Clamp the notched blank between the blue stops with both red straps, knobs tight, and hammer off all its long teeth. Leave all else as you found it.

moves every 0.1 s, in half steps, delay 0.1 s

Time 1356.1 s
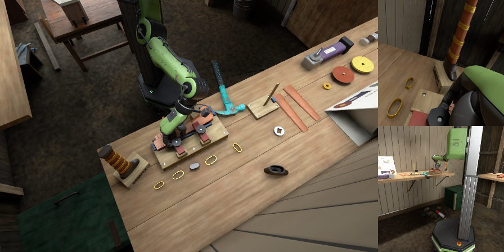C565 R487683319512595471408500462022t504521623i515571625m507545563r490543556e466638407

Rt511493501r500497506
Rt507497501i500504500m500500506r500498506
Rt503501500i499501500m500500506r500499505
Rt501502500
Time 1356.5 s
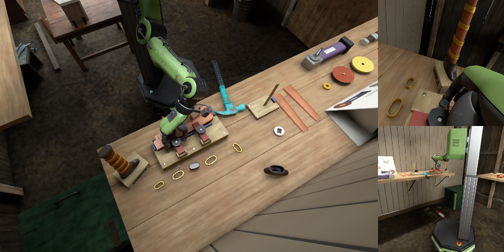C565 R487683319512595471408500462031t514515624i516577625m507544570r490540563e466638407

Rr500500502
Rm500500501
Rr500500501
hold
R500498500
R500488500e501488498
R500470500e501470498
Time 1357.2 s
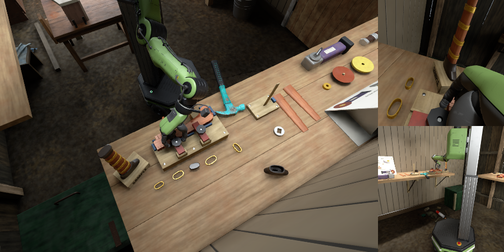C565 R487682319512595471408500462029t515516624i515577625m507544574r490540566e466637407

R502454501e501456498
R501446503e501452498
R499444502e501452498
R500450500e501452498
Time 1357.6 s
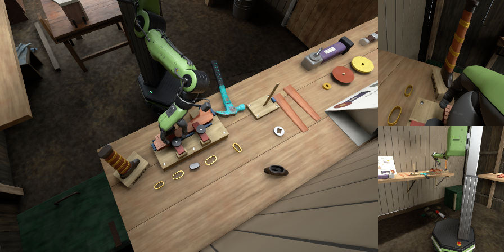C565 R487671319512595471408500462029t515516624i515577625m507544574r490540566e466627407

R500462500e502456501
R502480501e503472502
hold
hold
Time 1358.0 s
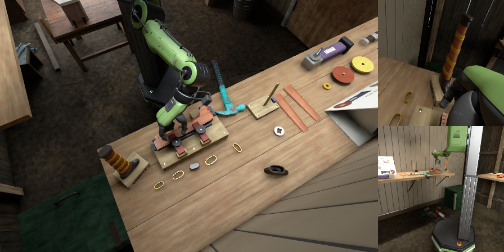C565 R487666319512595471408500462029t515516624i515577625m507544574r490540566e466621407

hold
hold
hold
Rt500498501i500502501m499500503
Rt500491502i502510502m499501516r500499508
